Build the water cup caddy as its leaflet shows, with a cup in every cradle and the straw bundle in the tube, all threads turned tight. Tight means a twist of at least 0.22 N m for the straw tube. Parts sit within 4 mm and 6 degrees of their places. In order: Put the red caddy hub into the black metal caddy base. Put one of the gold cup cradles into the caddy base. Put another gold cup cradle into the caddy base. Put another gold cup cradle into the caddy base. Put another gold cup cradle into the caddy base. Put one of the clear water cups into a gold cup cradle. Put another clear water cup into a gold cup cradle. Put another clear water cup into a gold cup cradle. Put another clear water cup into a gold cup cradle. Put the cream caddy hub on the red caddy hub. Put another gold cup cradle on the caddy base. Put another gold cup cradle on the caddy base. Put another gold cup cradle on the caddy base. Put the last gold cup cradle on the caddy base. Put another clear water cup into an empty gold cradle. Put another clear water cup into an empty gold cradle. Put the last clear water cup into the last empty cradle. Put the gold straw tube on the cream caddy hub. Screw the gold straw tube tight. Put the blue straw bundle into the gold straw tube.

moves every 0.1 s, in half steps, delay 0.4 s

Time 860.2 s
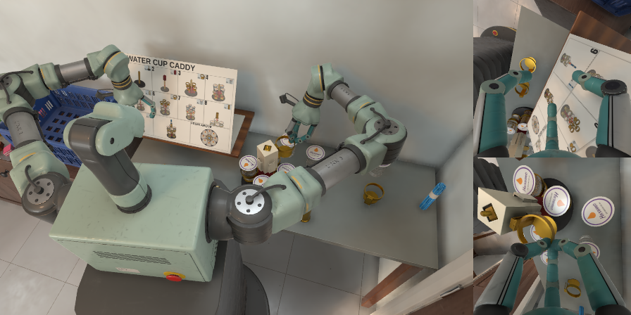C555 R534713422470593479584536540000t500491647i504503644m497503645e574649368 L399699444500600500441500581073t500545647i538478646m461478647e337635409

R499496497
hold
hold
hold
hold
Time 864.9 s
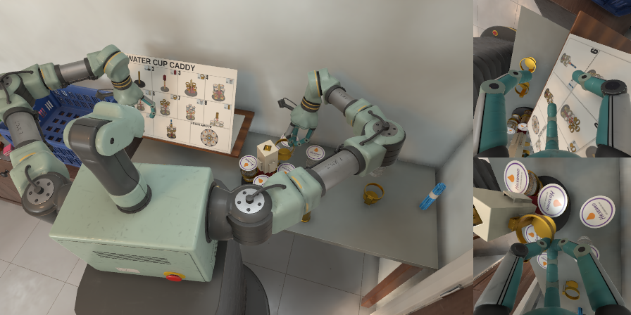C555 R534717423473594481585533540000t500491647i504502644m497502645e574651368 L399699444500600500441500581073t500545647i538478646m461478647e337635409

R499510497
hold
hold
hold
hold
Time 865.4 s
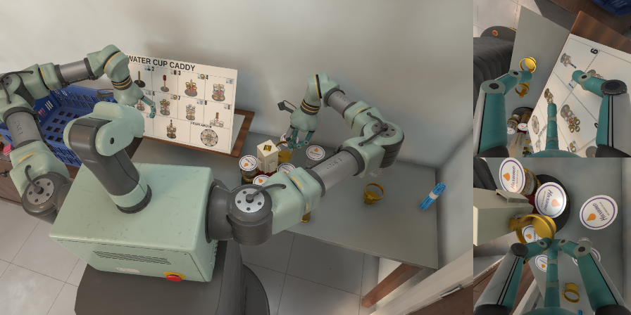C555 R534721423473594481586533540000t500491647i504502644m497502645e574653368 L399699444500600500441500581073t500545647i538478646m461478647e337635409

Rt500510495i499496499m503494497
Rt500499500i499500500m501500500
Rt500499500i501501500m499501500
Rt500498500i503501500m497501500
Rt500497500i504501500m496501500
Rt500493499i509504501m491504500
Rt500493499i508505501m491505501
Rm492504501
Ri504503501m495503501
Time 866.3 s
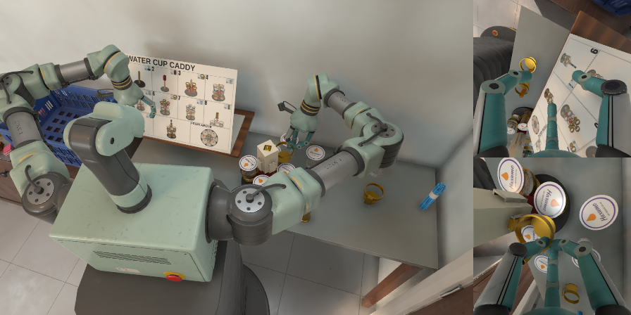C555 R534721423473594481585533540000t500488648i505503645m496504645e574653368 L399699444500600500441500581073t500545647i538478646m461478647e337635409

Rt500500499
R499488497t500501500
R499470497i501501501m499500500
R512460492501504498500t500492500i508505500m492504500
R532464482502508496500t500483500i516509500m485509500
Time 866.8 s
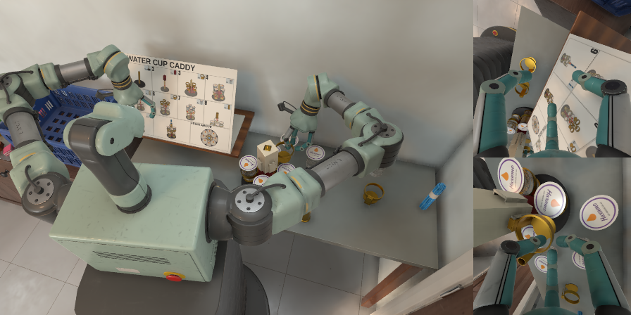C555 R534721423473594481585533540020t500480647i515508646m485509646e574653368 L399699444500600500441500581073t500545647i538478646m461478647e337635409

R562478469503514493500t500476500i521512500m479512500
R590492457506518492500t500478500i520512500m480512500
R612502445508524488500m486508500
R628508439508528486500
R635516434508534482500
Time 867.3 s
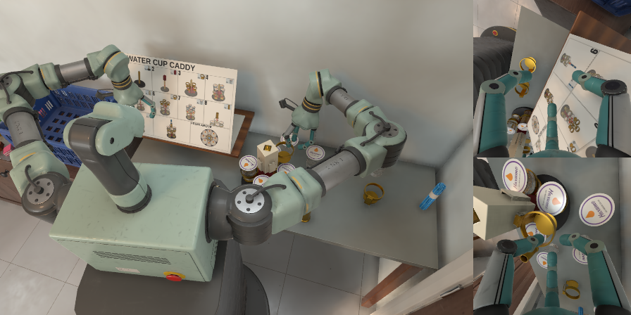C555 R535717422473595482586532539036t500473647i522513646m478513646e575651366 L399699444500600500441500581073t500545647i538478646m461478647e337635409

R638524433507536479500
R635532434507536479500
R634538436507536479500
R634546436505534478500
R634554437505534480500
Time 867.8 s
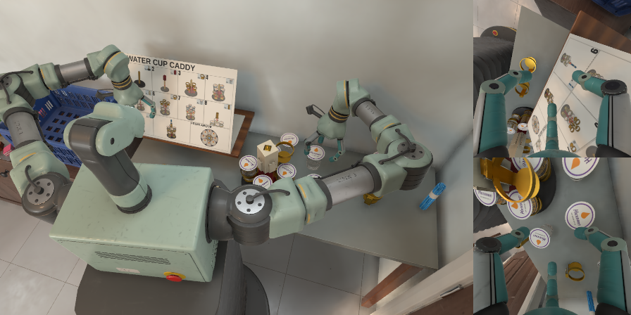C555 R558717412479597490594523525081t500452647i541524646m458524646e583649349 L399699444500600500441500581073t500545647i538478646m461478647e337635409

R626564440502530481500
R615574444503528484500
R589576454502520486500
R558570469502514490500
R530552483
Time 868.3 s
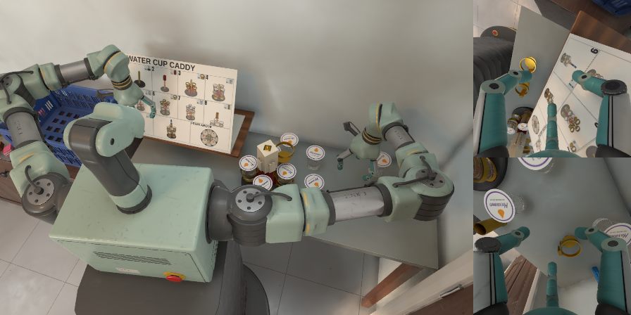C555 R586726399491600498600509501081t500451647i542525646m458525646e587650332 L399699444500600500441500581073t500545647i538478646m461478647e337635409

R510530493
hold
hold
hold
hold
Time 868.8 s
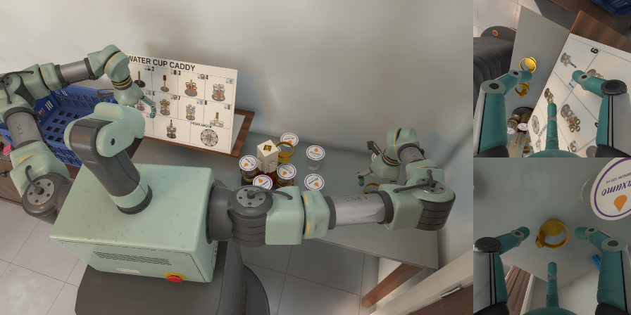C555 R603741391499600500599501487081t500451647i542525646m458525646e587653329 L399699444500600500441500581073t500545647i538478646m461478647e337635409

R499504497
R499514497
R498528499498500499500
R498538499t500504500i496498500m504498500
R496538498t500507500i495496500m506496500
R496530498t500509499i488493499m512493499
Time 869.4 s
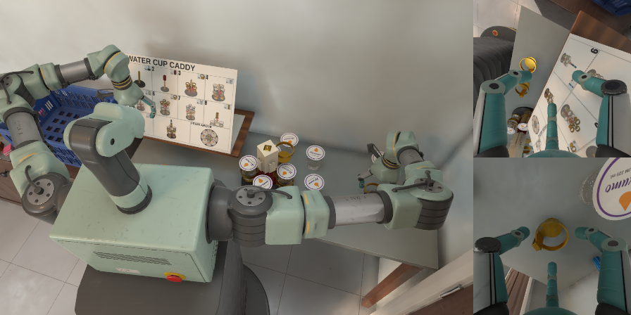C555 R604743391500600500599500487081t500451647i542525646m458525646e587653329 L399699444500600500441500581073t500545647i538478646m461478647e337635409

R497516497t500502500i498498500m502499500
Rt500504500i496498500m503498500
Rt500513497i486492496m515491496
Rt500526492i470483488m531482487
Rt500531488i463478481m537478480
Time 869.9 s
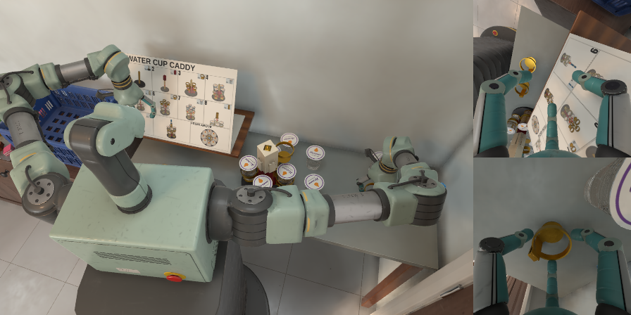C555 R604750391500600499599500487065t500459646i535520646m466520646e586656332 L399699444500600500441500581073t500545647i538478646m461478647e338635409

Rt500526491i468481485m531482485
Rt500521493i474485489m526485489
Rt500518495i479487492m521488492
Rt500515496i482489494m518490494
Rt500513497i483490495m516491495
R496486498501502498500t500512497i485491496m515492496
R494464499501506498500m514492496
R479438504500520500500t500511497i486491496
R451412511500538500500m513492496
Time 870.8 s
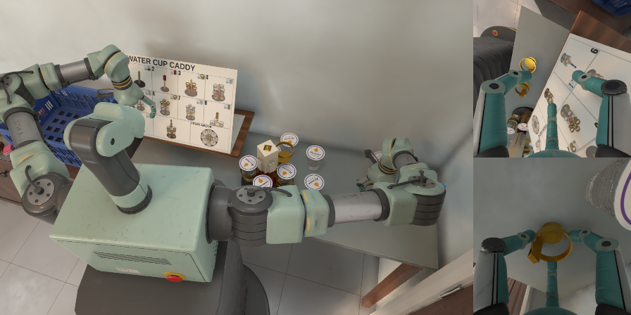C555 R604751391500600499599500487060t500462646i533519646m468519646e586656332 L399699444500600500441500581073t500545647i538478646m461478647e337635409

R421402515500556500500
R397404519500570500500
R384414518500578500500t500512497i485491495
R376424517500584500500
R374432511500588500500m514492495
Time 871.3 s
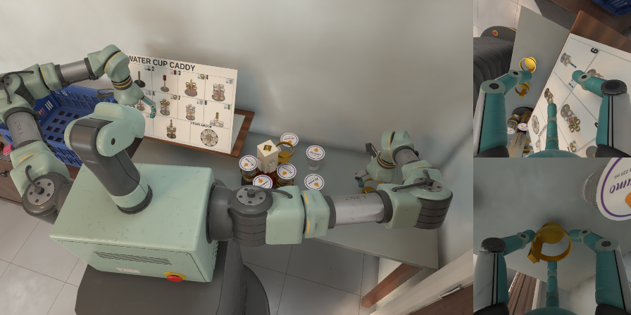C555 R599742392500600500597500475060t500461646i533519646m468519646e587654329 L399699444500600500441500581073t500545647i538478646m461478647e337635409

R374438507500592500500e500490524
R374442502500594500500
R374444498500596500500
R374448493499596502500t500513497i484490495m515491496
R372450488499594502500
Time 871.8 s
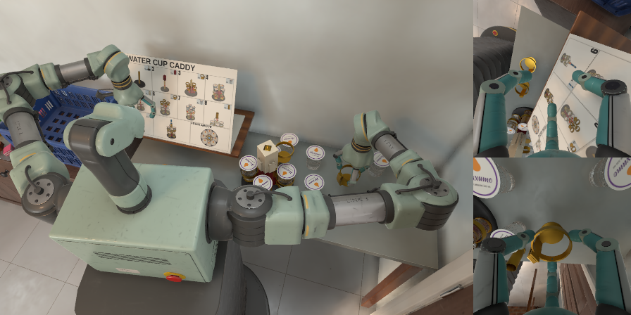C555 R576726396500600500569500427060t500461646i533519646m468519646e587650328 L399699444500600500441500581073t500545647i538478646m461478647e338635409

R369454485499592502500
R366456481500590500500
R364460480500586500500
R364466480500580500500t500512497i485491495m514492495
R381476486499568502500
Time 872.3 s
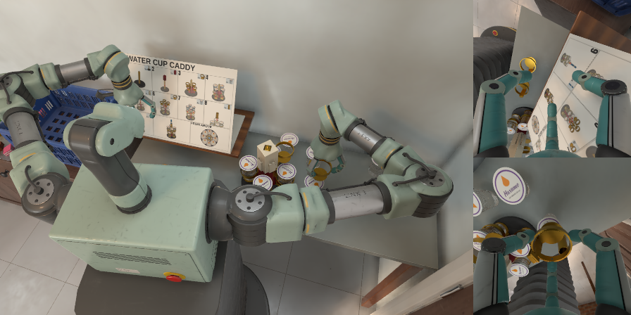C555 R553717396500600500516500401060t500461646i533519646m468519646e587649334 L399699444500600500441500581073t500545647i538478646m461478647e338635409

R407490497499552502500e469516583
R438498505499534502500e475512561
Re484506536
R487500501
hold
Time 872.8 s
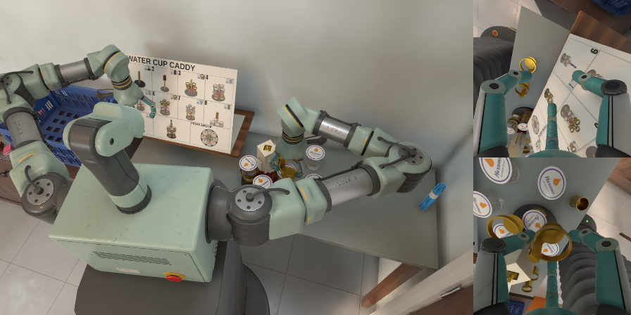C555 R525709393500600500456500410060t500461646i533519646m468519646e582652351 L399699444500600500441500581073t500545647i538478646m461478647e338635409

hold
Rt500513497i484490495m515491496
hold
R497498503500502500500
R493500506
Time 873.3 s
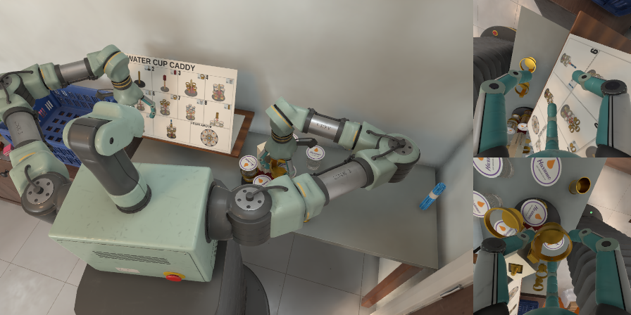C555 R519710394500600500447499415060t500461646i533519646m468519646e579653358 L399699444500600500441500581073t500545647i538478646m461478647e337635409

R491502505
R495504502t500512497i486490495m514491495
R498506499
R499510497i486491496m513492496
R499512497
R499512497i485490495m514491496
R498512499
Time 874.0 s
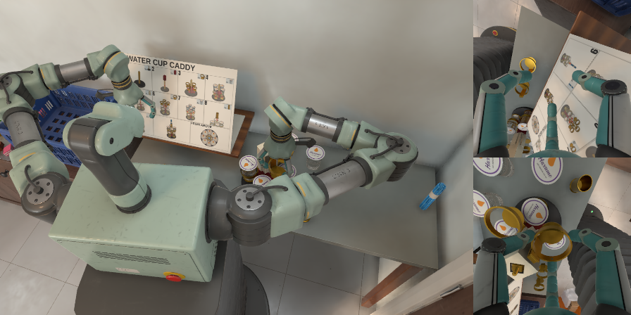C555 R518710395499600499446499416060t500461646i533519646m468519646e579654359 L399699444500600500441500581073t500545647i538478646m461478647e337635409

R498512499
R499512497
R499512497
R499512497
R499514497
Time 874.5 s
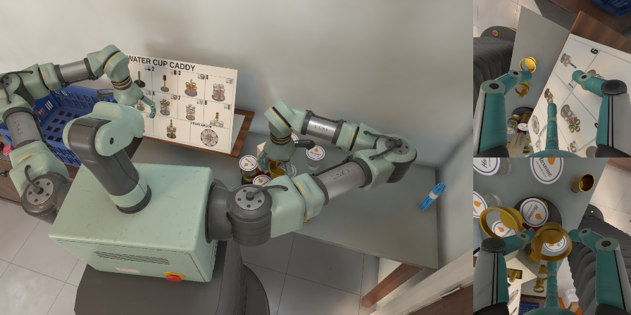C555 R518713395499600499446499416060t500461646i533518646m468519646e579655359 L399699444500600500441500581073t500545647i538478646m461478647e337635409

R499512497
R499512497
R499512497
R499512497
R499512497
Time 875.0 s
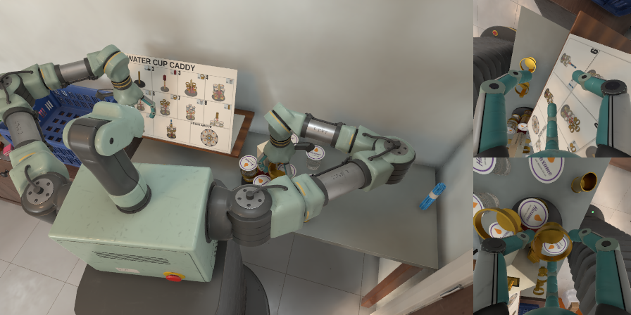C555 R518716395499600499446499416060t500461646i533518646m468519646e579657359 L399699444500600500441500581073t500545647i538478646m461478647e337635409

R499512497
R499512497
R499508497
hold
R499498497
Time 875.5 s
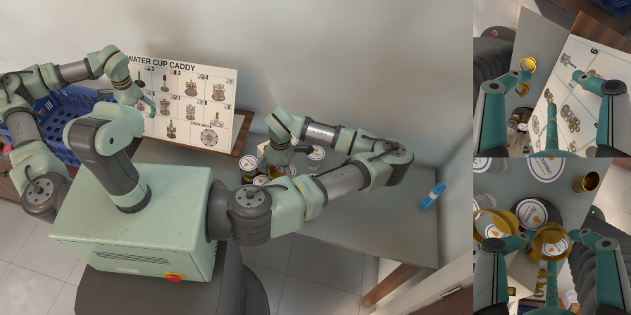C555 R518719395499600499446499416060t500461646i533518646m468519646e578658359 L399699444500600500441500581073t500545647i538478646m461478647e337635409

hold
hold
hold
hold
R499498497
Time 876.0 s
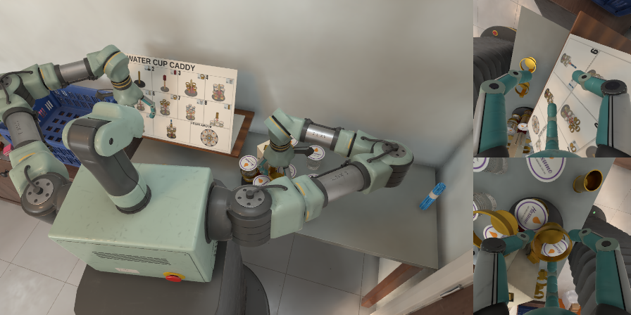C555 R518721395499600500446500416060t500461646i533519646m468518646e578659358 L399699444500600500441500581073t500545647i538478646m461478647e337635409

Ri486491495m513492496
Rt500506499i493496498m506496498
Rt500499500i500500501m500500501
Rt500498500i501501500m499501500
Rt500497500i502501500m498501500
Rt500497500i503501500m497502500
Rt500497500i503501500m497502500
Ri503502500m496502500
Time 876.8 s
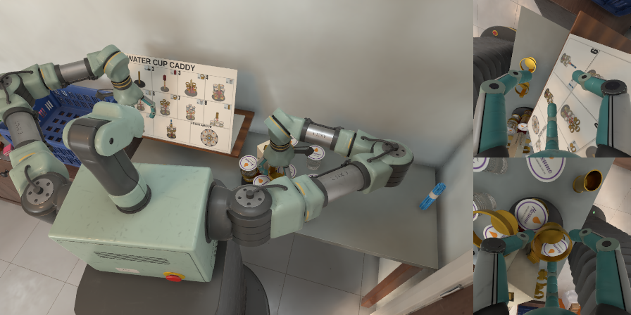C555 R518721395499600500446499416062t500460646i534519646m467519646e578659359 L399699444500600500441500581073t500545647i538478646m461478647e338635409

hold
Rm498501500
Lt500501500i501499500
R501488498 L500502489500506500500t500504500i504498500m496498500
R501470498t500499500i501501500m499501500 L504508476500514500500
R519454493t500495500i504503500m496503500 L511520457500532500500
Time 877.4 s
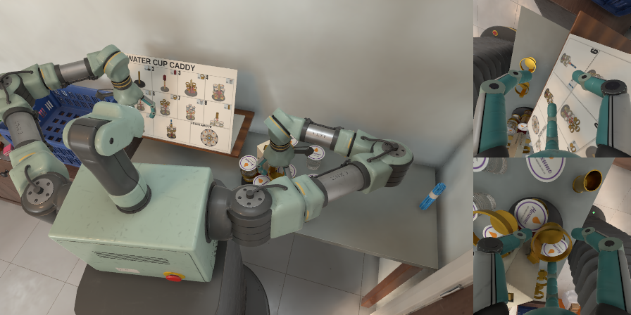C555 R518721395499600499446499416071t500456646i538521646m463521646e578659359 L399699444500600500441500581073t500545647i538478646m461478647e337635409

R545444483 L517532438500550500500m499499500
R581450475 L521544424500568500500
R617464474501500498500 L525554419500580500500
R636488476m499500500 L529564421500588500500
R640510477 L532574429500590500500
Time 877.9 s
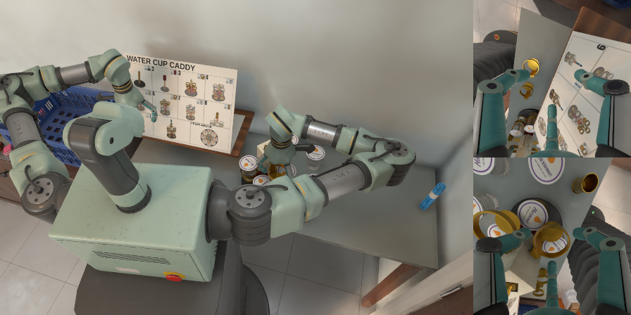C555 R520716395499600500446499416078t500453646i540523646m460523646e579657358 L400701441500600500450500587081t500548647i542476646m458476647e337636409

R620524482 L533588442500586500500
R592528485 L531604455500580500500
R557522491 L526616468501564498500
R527512493 L519624478501546498500
R509504495 L511612485501526498500
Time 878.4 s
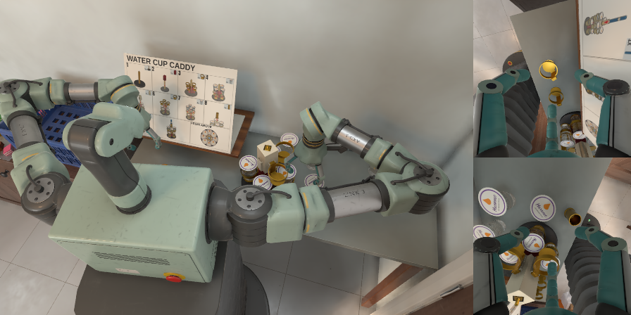C555 R543713390500600500446500416082t500451646i542525646m458524646e586650337 L405713426499600500504500600081t500549647i542476646m458475647e337640410

L507592490
L502560495
L500532496500502500500
hold
hold
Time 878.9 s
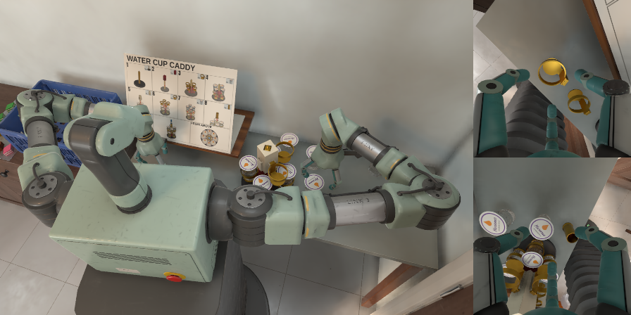C555 R553716388500600500446500416082t500451646i542525646m458524646e587649328 L410737420500600500541500591081t500549647i542476646m458475647e344653413

hold
hold
hold
L496498498e499492502
R496496500 L496498500
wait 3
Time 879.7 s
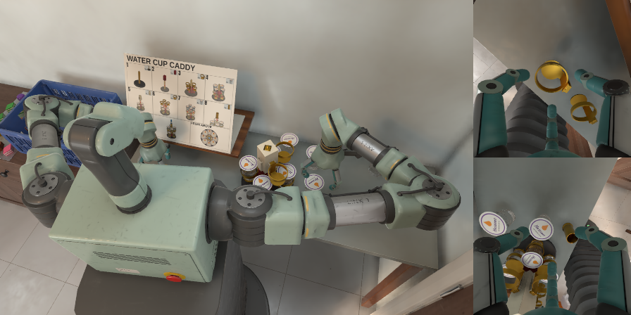C555 R553716388500600500446500416082t500451646i542525646m458524646e587649327 L410743420500600500542500591081t500549647i542476646m458475647e345658413

hold
L497506497501498498500
L495514496
L495530496501496498500
L495538498t500496500i496502500m504502500
L497540497500498500500t500493500i494503500m506504500
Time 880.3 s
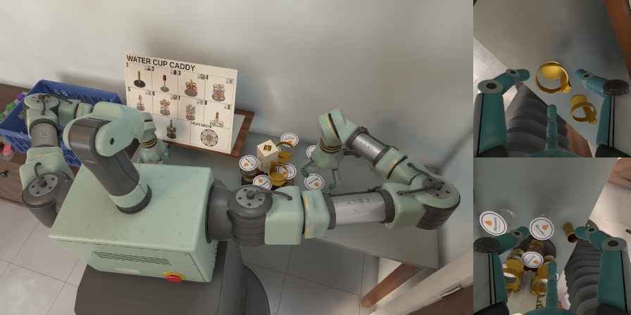C555 R553716389500600500446500416082t500451646i542525646m458524646e587649328 L410743420500600500542500591081t500549647i542476646m458475647e345657413

L498532499t500491499i488507499m512507499
L499520497t500498500i498501500m502501500
Lt500496500i497502500m503502500
Lt500487497i486508496m515509496
Lt500474492i470517488m531518487
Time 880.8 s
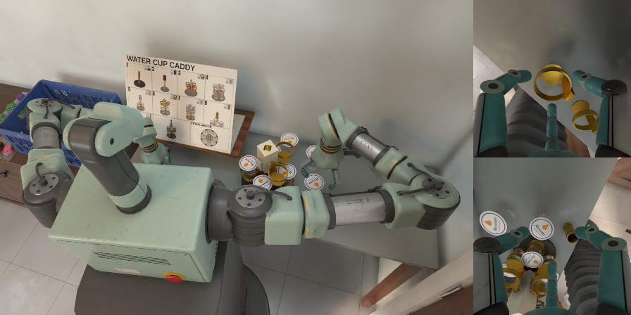C555 R553716389500600500446500416082t500451646i542525646m458524646e587649328 L410748420500600500540500592075t500545647i539477646m461477647e345661413

Lt500469488i463522481m537522480
Lt500474491i469518485m531518485
Lt500479493i474515489m526515489
Lt500483495i479513492m521512492
Lt500485496i482511494m518511494
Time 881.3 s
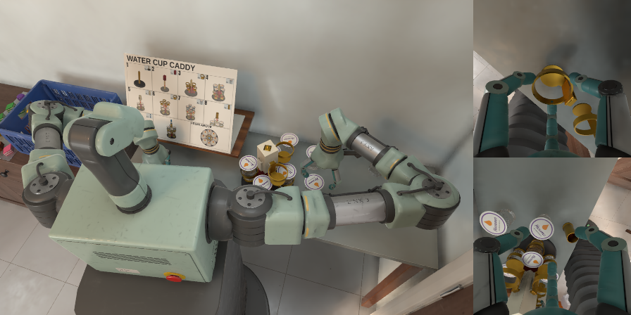C555 R553716389500600500446500416082t500451646i542525646m458524646e587649328 L410751420500600500540500592059t500538646i532481646m468481646e346663412

Lt500487497i484510495m516509495
L499486497t500488497i485509496m514508496
L499466497t500489497i486509496
L514436493500498500500i486508496m513508496
L534406487500494500500
L568390476500492500500
R499498497 L597388465500488500500t500488497
L622400458500484500500i485509496m514508496
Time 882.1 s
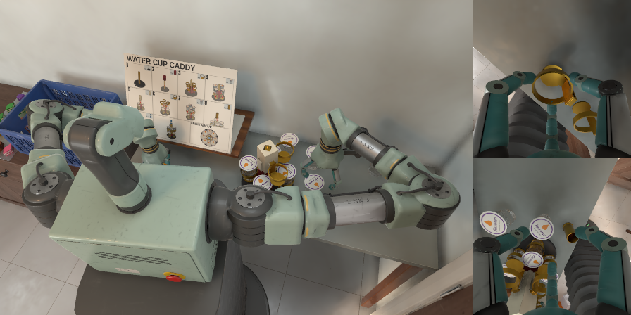C555 R553716389500600500446500416082t500451646i542525646m458524646e587649328 L410749420500600500540500592060t500539646i533481646m468481646e345662413

L637412454500482500500
L644424453498480499500e648474542
L648430455500478500500
L651434458500478500500
L653438462500476500500
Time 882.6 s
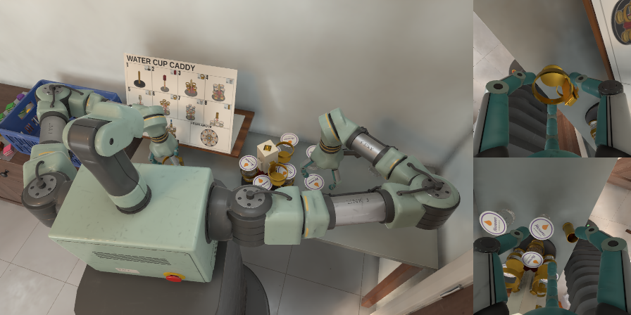C555 R553716389500600500446500416082t500451646i542525646m458524646e587649328 L426729414500600501533499594060t500539646i533481646m468481646e356653419

L655442462499478497500
L657446463499478497500
L655454467499480497500
L653464472500482500500
L635480484501486498500
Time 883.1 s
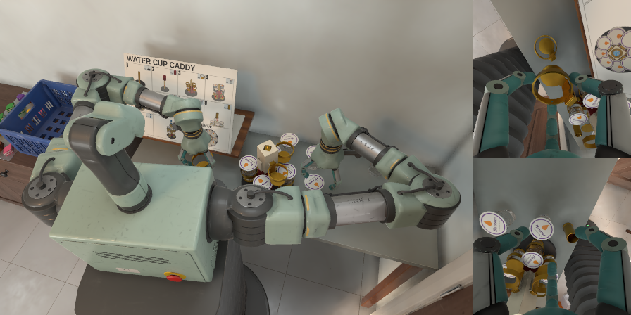C555 R553717389500600500446500416082t500451646i542525646m458524646e587649328 L457715406500600500518500598060t500539646i533481646m468481646e387648425

L603498496
L566508505501496498500i486509496m513509496
L532508506
hold
hold
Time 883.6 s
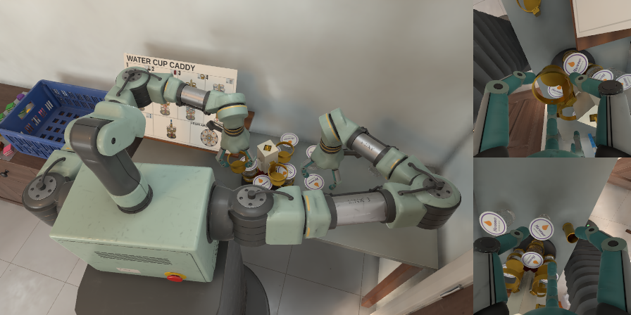C555 R553717389500600500446500416082t500451646i542525646m458524646e587649328 L485708401500600500506500600060t500539646i533481646m468481646e418645420

hold
hold
L499498497
L501500498501498498500
L503502499
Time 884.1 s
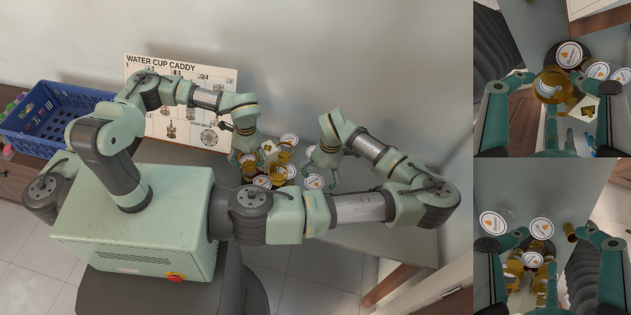C555 R553716389500600500446500416082t500451646i542525646m458524646e587649328 L494710402500600500504500600060t500539646i533481646m468481646e425645417

L503504499
L501504498
L499506497
L498508499
L496512498
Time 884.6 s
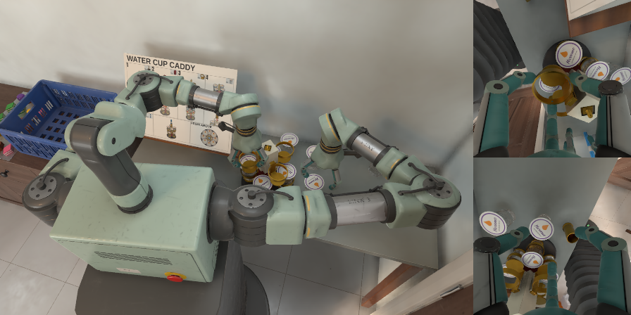C555 R553717389500600500446500416082t500451646i542525646m458524646e587649328 L495710402501600500503500600060t500539646i533481646m468481646e425646417

L496512498
L497512497
L497512497
L497512497
L496512498
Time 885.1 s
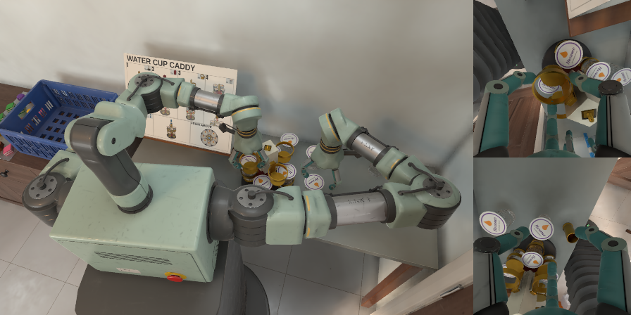C555 R553716389500600500446500416082t500451646i542525646m458524646e587649328 L495712402501600500503500600060t500539646i533481646m468481646e426647417

L496512498
L496512498
L496514498
L496514498
L499514497
